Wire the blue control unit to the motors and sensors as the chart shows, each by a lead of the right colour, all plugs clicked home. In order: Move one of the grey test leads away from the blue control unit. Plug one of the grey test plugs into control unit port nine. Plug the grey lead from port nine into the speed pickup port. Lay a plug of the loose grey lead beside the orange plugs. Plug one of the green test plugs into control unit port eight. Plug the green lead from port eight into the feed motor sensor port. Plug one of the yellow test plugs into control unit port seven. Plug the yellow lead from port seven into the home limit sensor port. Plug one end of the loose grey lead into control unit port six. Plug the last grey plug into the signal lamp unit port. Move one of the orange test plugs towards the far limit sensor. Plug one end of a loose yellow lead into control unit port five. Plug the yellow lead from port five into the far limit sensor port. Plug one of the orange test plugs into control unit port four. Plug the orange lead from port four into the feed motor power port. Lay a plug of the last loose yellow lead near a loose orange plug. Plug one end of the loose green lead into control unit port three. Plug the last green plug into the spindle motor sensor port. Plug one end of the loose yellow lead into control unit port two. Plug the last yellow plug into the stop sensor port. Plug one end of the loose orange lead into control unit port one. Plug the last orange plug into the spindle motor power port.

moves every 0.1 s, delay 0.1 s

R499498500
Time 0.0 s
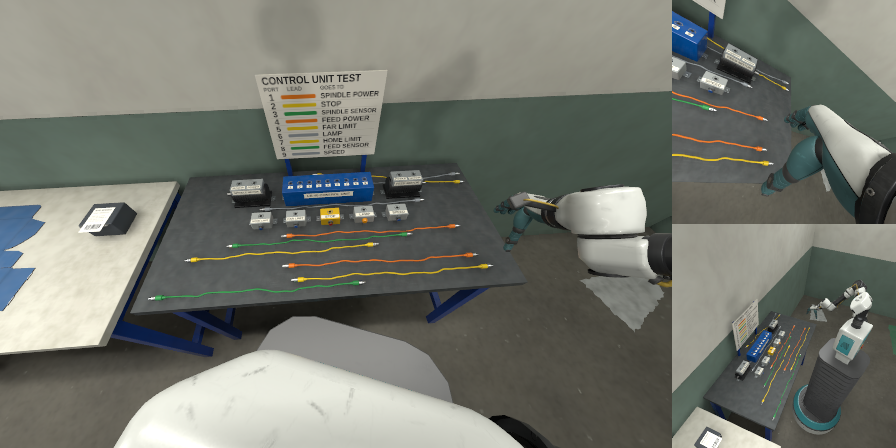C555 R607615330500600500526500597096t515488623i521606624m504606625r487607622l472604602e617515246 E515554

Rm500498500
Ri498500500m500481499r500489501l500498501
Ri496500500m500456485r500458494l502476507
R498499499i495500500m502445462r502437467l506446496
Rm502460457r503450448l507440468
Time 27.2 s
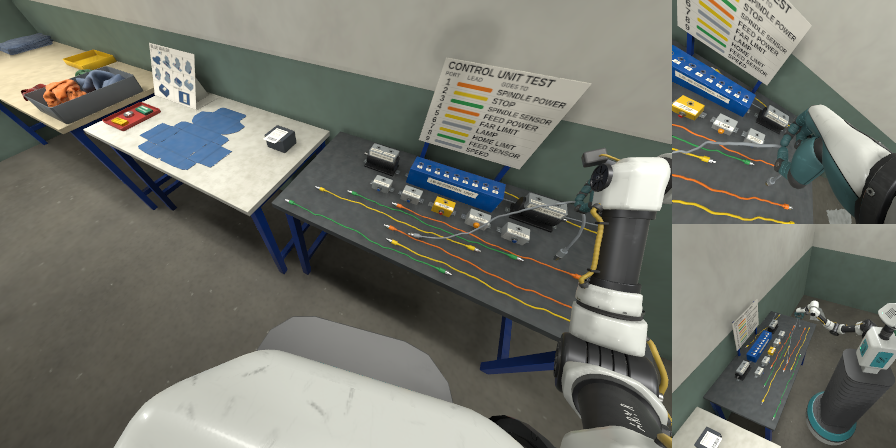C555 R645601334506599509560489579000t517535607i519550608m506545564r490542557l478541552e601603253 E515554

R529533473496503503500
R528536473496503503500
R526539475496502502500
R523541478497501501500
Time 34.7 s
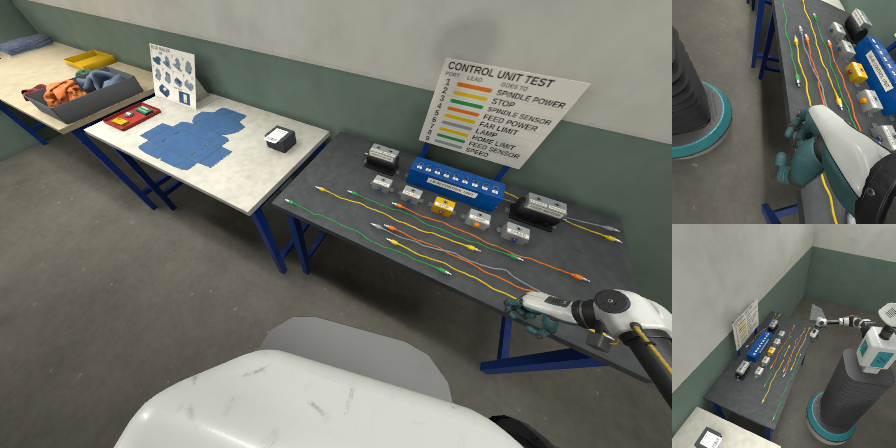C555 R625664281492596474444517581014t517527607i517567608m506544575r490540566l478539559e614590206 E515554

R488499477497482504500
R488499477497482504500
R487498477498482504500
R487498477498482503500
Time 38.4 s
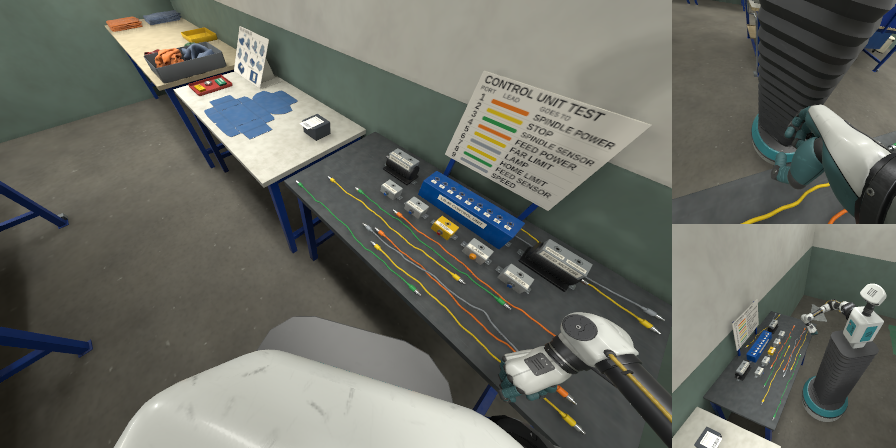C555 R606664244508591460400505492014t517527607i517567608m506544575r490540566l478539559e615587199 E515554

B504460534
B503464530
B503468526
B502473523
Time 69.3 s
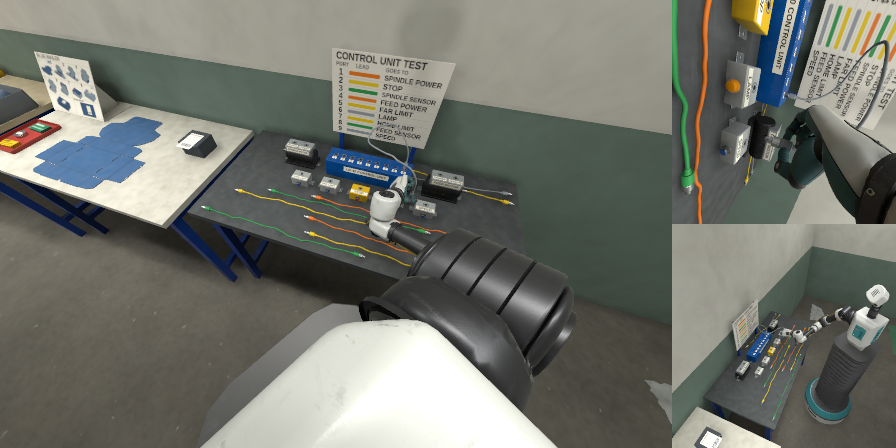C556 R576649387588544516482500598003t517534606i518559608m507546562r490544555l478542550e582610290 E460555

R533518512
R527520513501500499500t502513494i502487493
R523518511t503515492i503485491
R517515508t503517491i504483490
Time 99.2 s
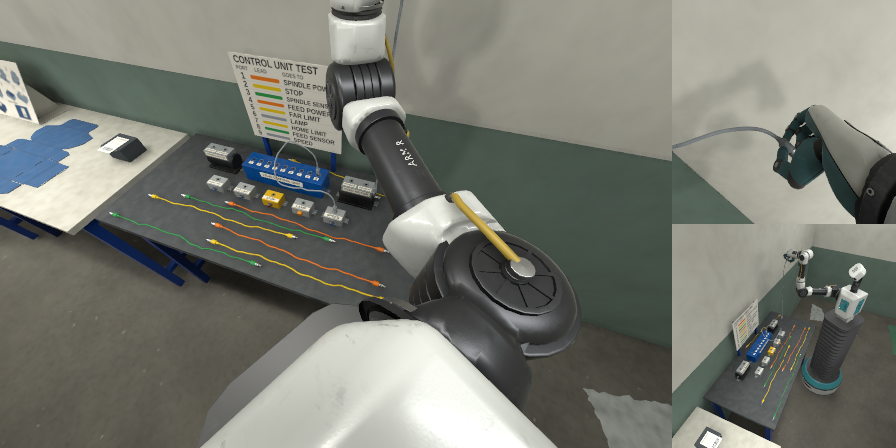C556 R547492382559570540507446584002t518535605i519558607m506545563r490543556l478541551e505546343 E460555

R462499464511494500500
R463499464511495499500
R463499464512495499500
R464499466511495500500
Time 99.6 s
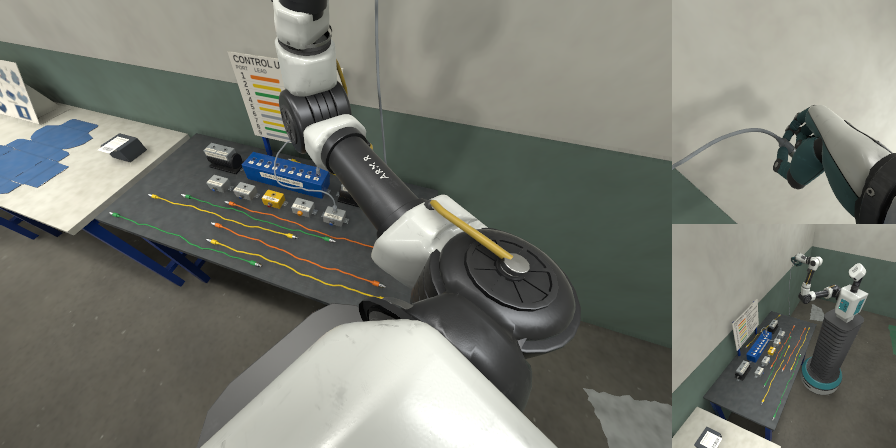C556 R530492368556561556500432574002t518535605i519558607m506545563r490543556l478541551e485551333 E460555

R469499470509496500500
R475499476507497500500
R486498486504498500500
R496498494
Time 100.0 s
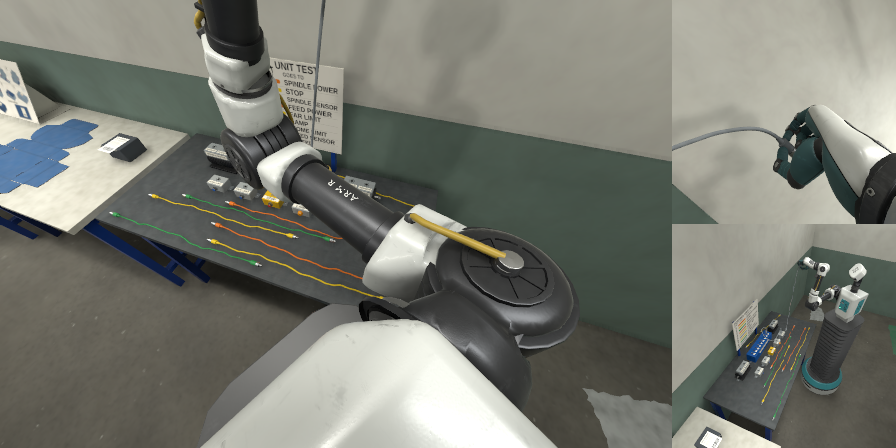C556 R518492358552553567496424565002t518535605i519558607m506545563r490543556l478541551e471555321 E460555

hold
hold
hold
hold
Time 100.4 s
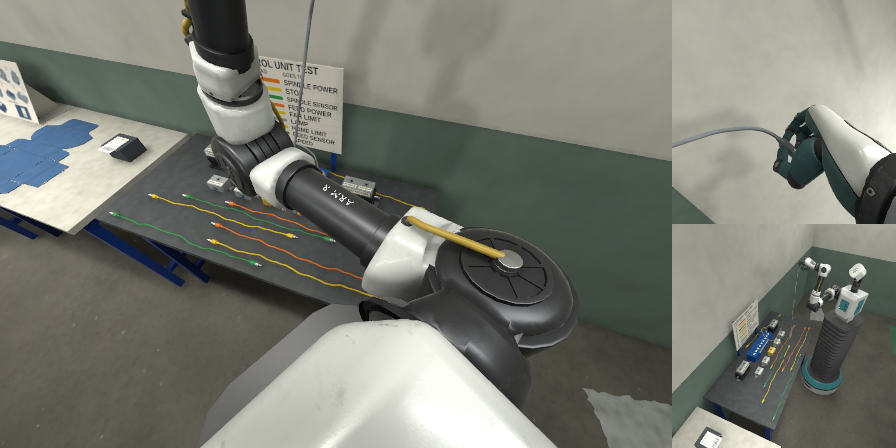C556 R518492358552553567496424564002t518535605i519558607m506545563r490543556l478541551e471554321 E460555

R498498497
R498498497
hold
hold
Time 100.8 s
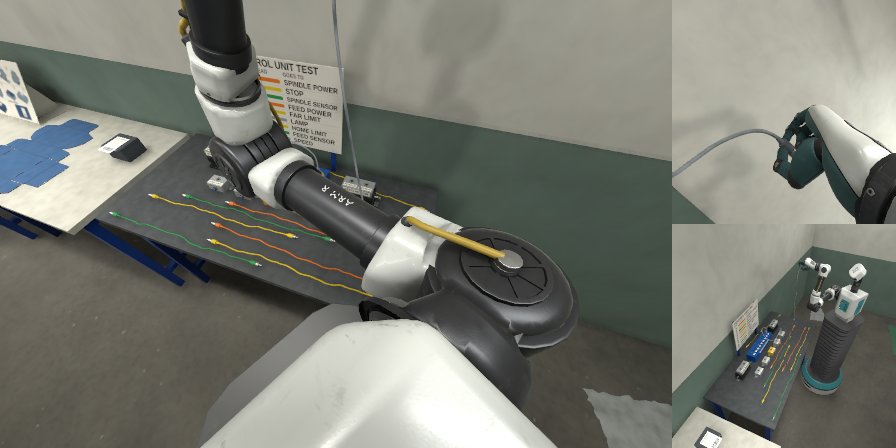C556 R518492358552553567495424564002t518535605i519558607m506545563r490543556l478541551e471554320 E460555

hold
R499498498501500500500
B497504495
B491512486
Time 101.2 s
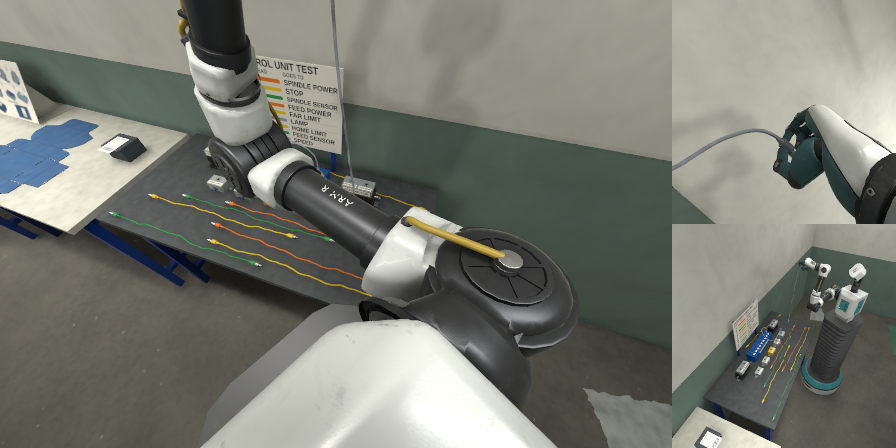C556 R518492358552553567495423564002t518535605i519558607m506545563r490543556l478541551e471555320 E460555

B484521474
B478529464
R499496490 B474536457
B472539454
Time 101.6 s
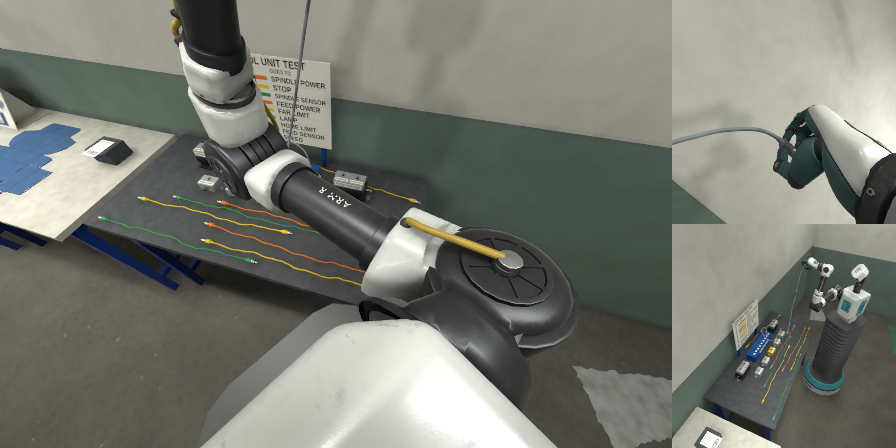C556 R517492356552553567495423564002t518535605i519558607m506545563r490543556l478541551e469554316 E460555

B472539454
B474536457
Rt502521487i505478485 B478531462
B483523471
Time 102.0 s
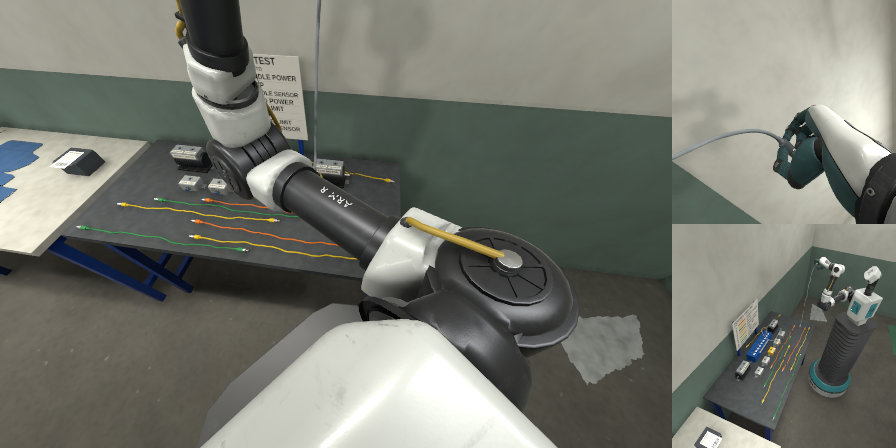C555 R518491358552553567495423564002t518535605i519558607m506545563r490543556l478541551e472555320 E460555

B490513484
hold
hold
hold
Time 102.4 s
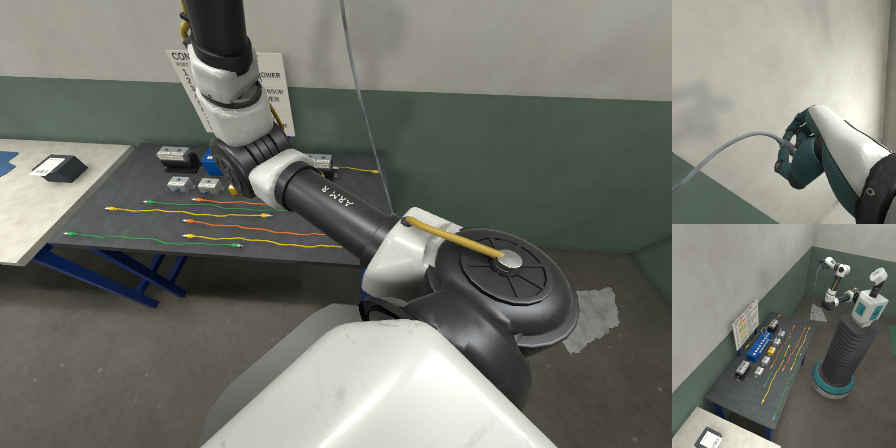C555 R518491358552552567495423564002t517535605i518558608m506545563r490543556l478541551e471555322 E460555

hold
hold
hold
hold
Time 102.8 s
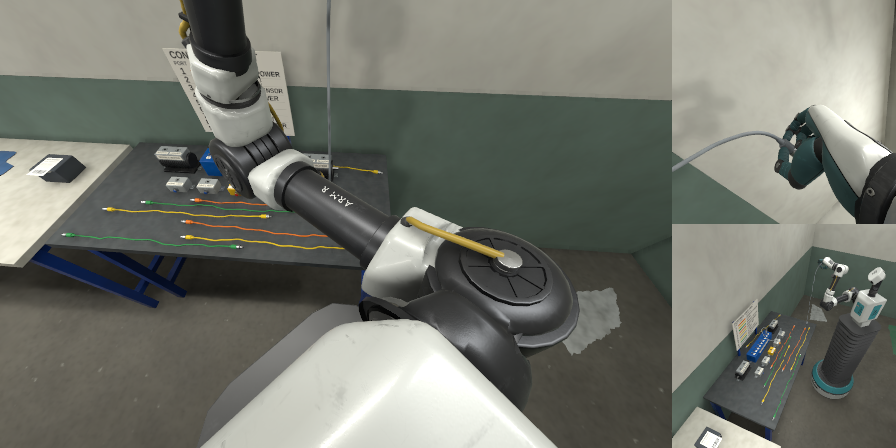C556 R518492357552553567495423564002t517535605i518558608m506545563r490543556l478541551e470555319 E460555

hold
hold
hold
hold
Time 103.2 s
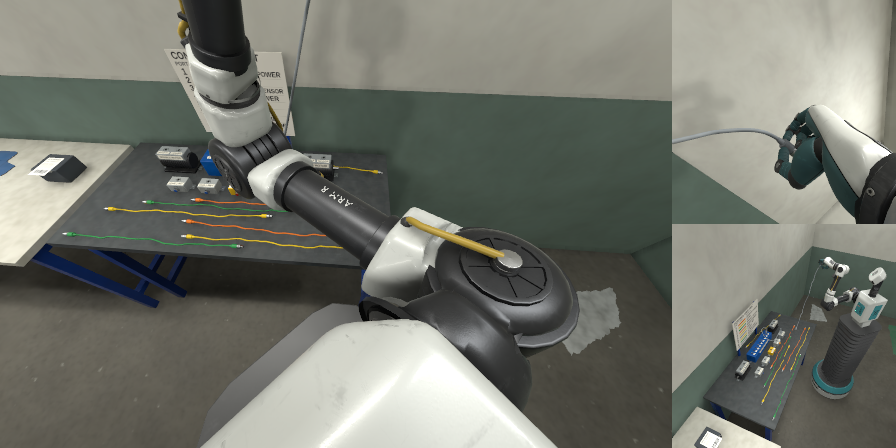C556 R518492358552553567495423564002t517535605i518558608m506545563r490543556l478541551e471555320 E460555

E501500
E511500
E523500
E527500
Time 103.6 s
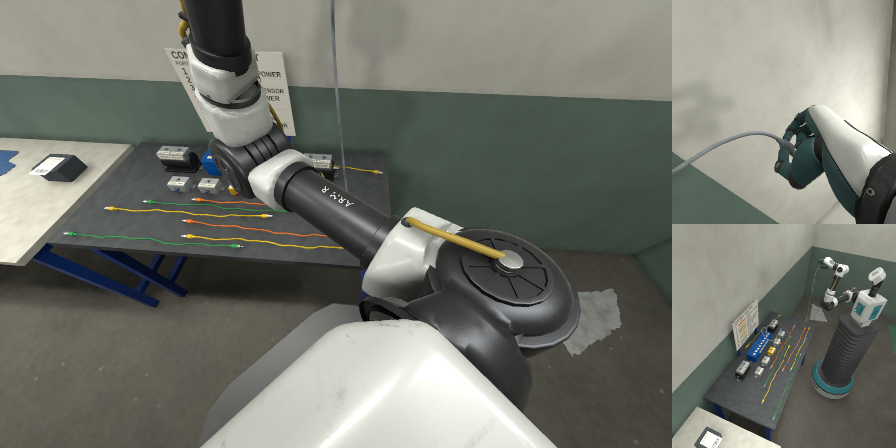C556 R519492357553553567496423564002t517535605i518558608m506545563r490543556l478541551e471555320 E460555

hold
hold
hold
hold
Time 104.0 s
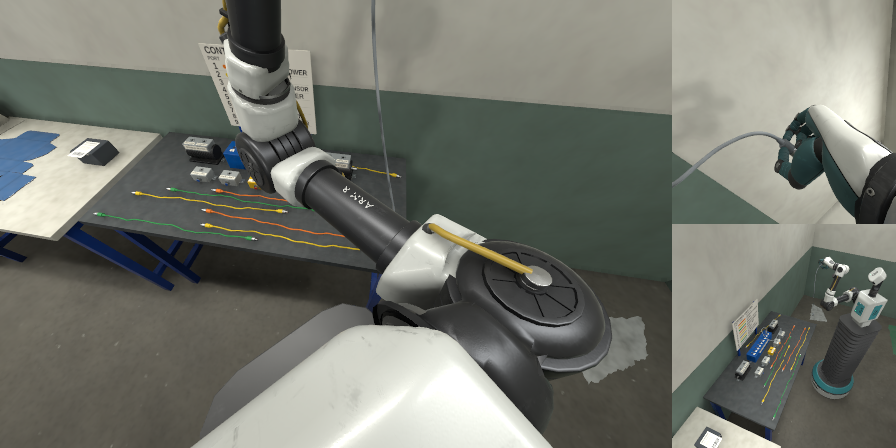C556 R530492355559553561502423564002t517535605i518558608m506545563r490543556l478541551e480555323 E465555

hold
hold
hold
hold
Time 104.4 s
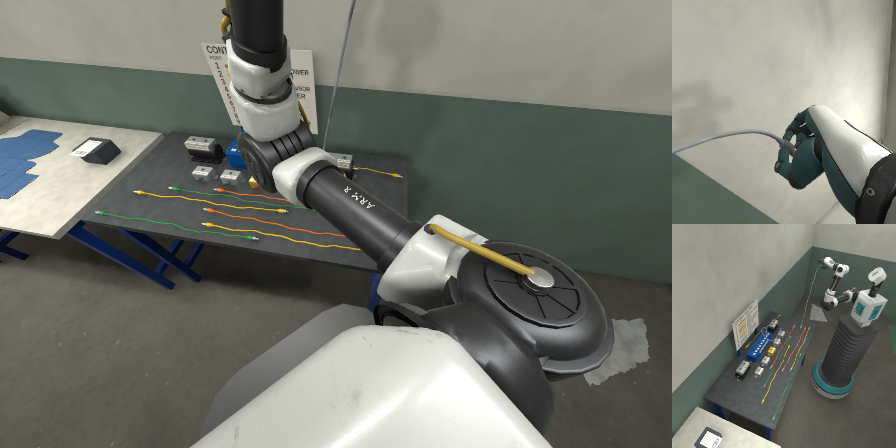C556 R530492355559553561502423564002t517535605i518558608m506545563r490543556l478541551e480555323 E465555

R499498497
R499499497
hold
hold
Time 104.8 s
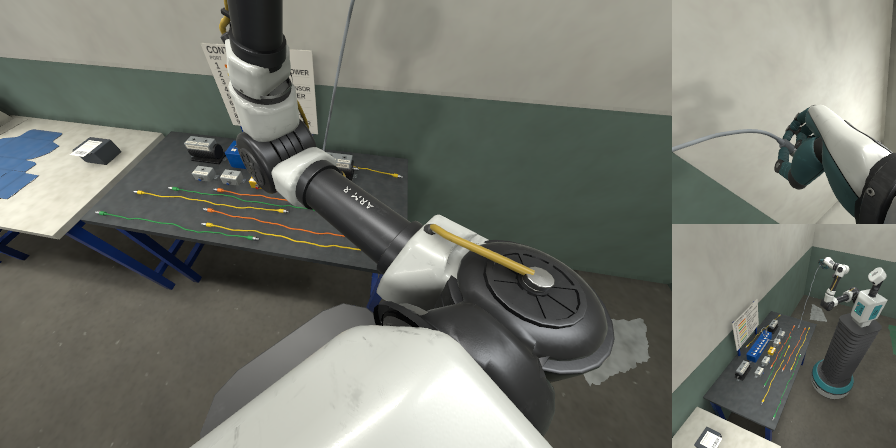C556 R530492355559553561502423564002t517535605i518558608m506545563r490543556l478541551e480555323 E465555

R499498498
hold
hold
hold
